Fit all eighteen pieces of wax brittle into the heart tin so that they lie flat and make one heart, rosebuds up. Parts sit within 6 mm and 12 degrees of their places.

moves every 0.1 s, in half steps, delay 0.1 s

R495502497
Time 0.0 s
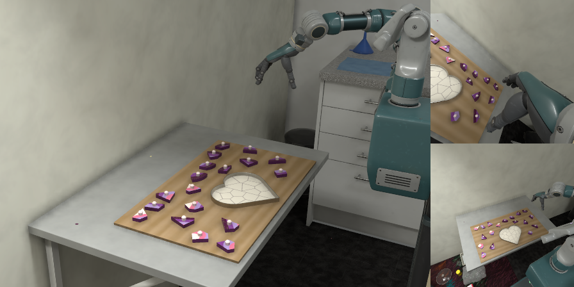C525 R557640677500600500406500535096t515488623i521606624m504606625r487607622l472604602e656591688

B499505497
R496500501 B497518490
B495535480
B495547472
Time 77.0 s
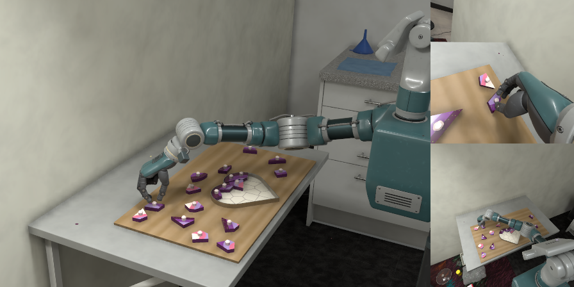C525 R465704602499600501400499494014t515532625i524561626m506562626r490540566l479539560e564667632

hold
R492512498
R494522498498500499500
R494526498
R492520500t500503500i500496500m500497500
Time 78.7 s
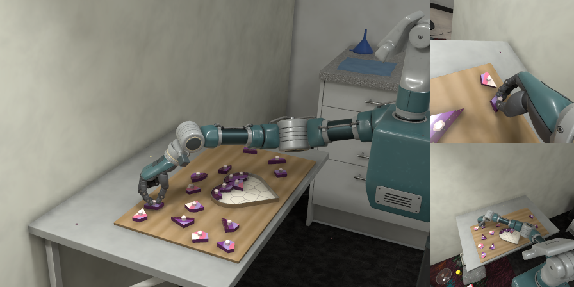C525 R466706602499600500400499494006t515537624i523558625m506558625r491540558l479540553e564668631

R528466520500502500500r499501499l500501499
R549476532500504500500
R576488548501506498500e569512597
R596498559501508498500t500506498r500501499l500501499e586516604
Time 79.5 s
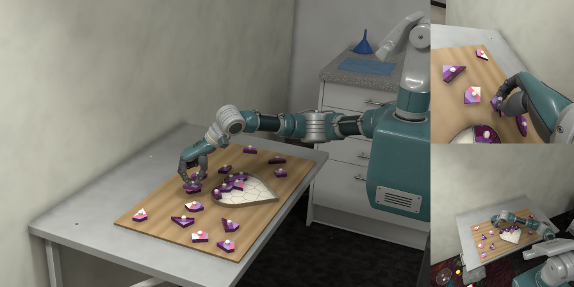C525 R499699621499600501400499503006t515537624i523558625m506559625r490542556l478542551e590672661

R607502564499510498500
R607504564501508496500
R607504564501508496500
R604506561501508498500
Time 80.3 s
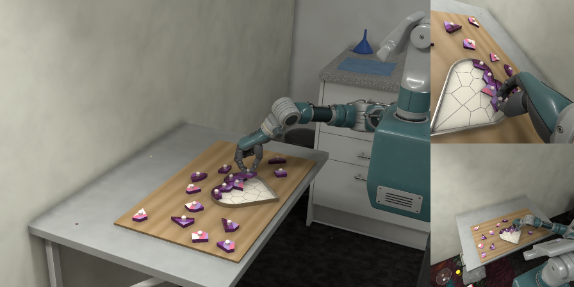C525 R538700643500600501401500514006t515537624i523558625m506559625r490542556l478542551e628669677

R506522508e542482507
R499512504e533484507
hold
hold
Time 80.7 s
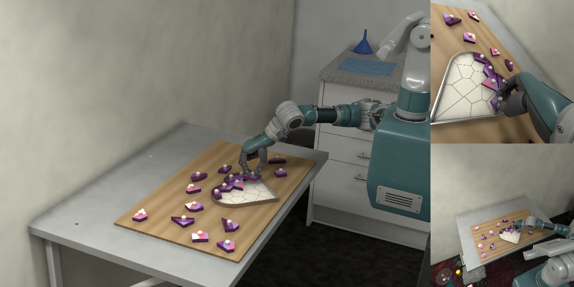C525 R540703644500600501401500514006t515537624i523558625m506559625r490542556l478542551e633668678

hold
R496502501500502500500
R498504501501508498500
R500506500501512496500
R498510499501510496500
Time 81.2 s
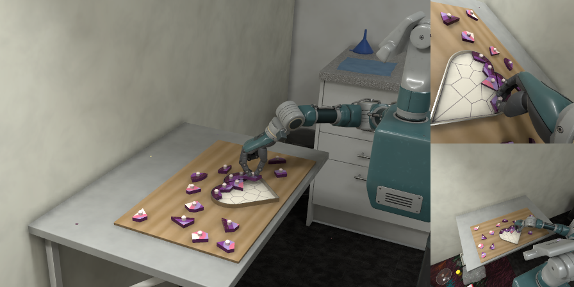C525 R541704644502600501402501519006t515537624i523558625m506559625r490542556l478542551e633668678

R496512499
R496514501
R494514498
R494514498
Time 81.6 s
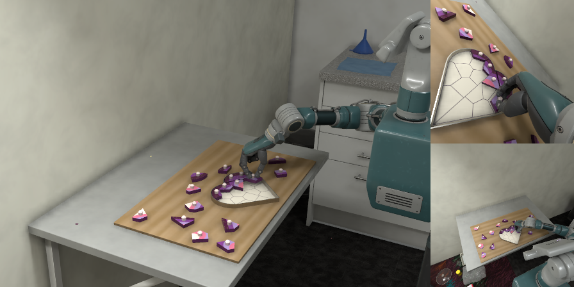C525 R541706644502600501402502521006t515537624i523558625m506559625r490542556l478542551e632669678

R492512498
R494508500
hold
R496504501
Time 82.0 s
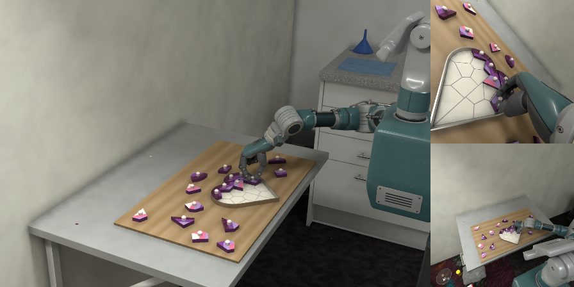C525 R540707644502600501402502521006t515537624i523558625m506559625r490542556l478542551e632670677

hold
Rt501505499r500501500
R496504501t500502500i500499500m500499500
R496506501t500499500i500501500m500501500r500499500
Rt500499500i500502500m500502500r500499500
Rt500498500i500503500m500502500
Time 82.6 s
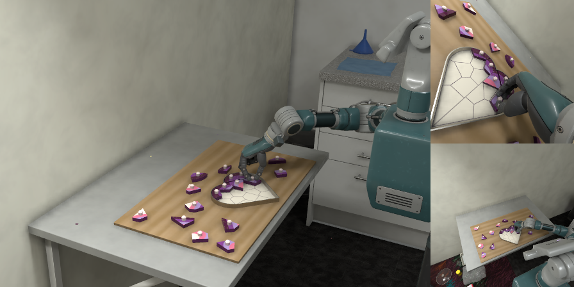C525 R540707644502600501402502521009t515535624i523558625m506560625r490542556l478542551e632670677

Rt500498500i500504500m500503500
R496502499t500497500i500504501m500503500
R496494499t500496500i500504501m500502500
R496484501500498500500i500504501
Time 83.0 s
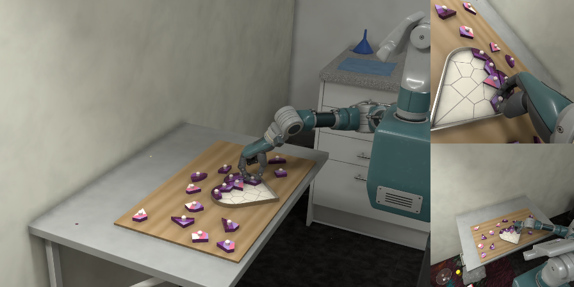C525 R540707644502600501402502521015t514532624i523562625m506563625r490542556l478542551e632670677

R493476502500496500500i500502500r500499502l500499501
R490474506500490500500m500501500r500497503l501497503
R484478512500478500500t501499500r500499506l500499504
R475486522500464500500t501501500i501498500m500498500r500500508l501499508
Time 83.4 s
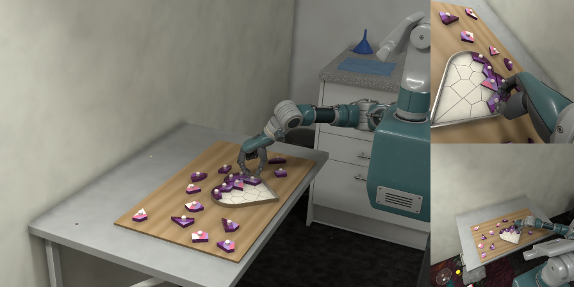C525 R539702645502600502401502513018t515531624i523564625m506564625r490539560l478540554e631667678

R467496530498448501500t501503500i500498500m500498500r500501506l500500505
R459500537498436501500t500501500i500498500m500499500r500500504l500499504
R456502540498430501500t500502500i500498500r500500501
R456502540499428502500t500506498i500496499m500497499r500500498l501500499
